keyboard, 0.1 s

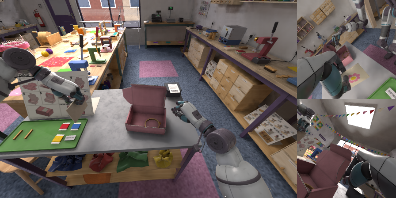R 147 463 419, -40 62 68, -30 -78 54, 0, tips 20 48 154, 25 63 155, 9 54 93. L -368 398 408, 2 99 13, -100 1 8, 0, tips 26 -49 133, 27 -69 134, 9 -56 79. Base. Head 0 42. Camera 602, 0 67 74, 100 0 0

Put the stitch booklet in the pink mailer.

L> d19 w4
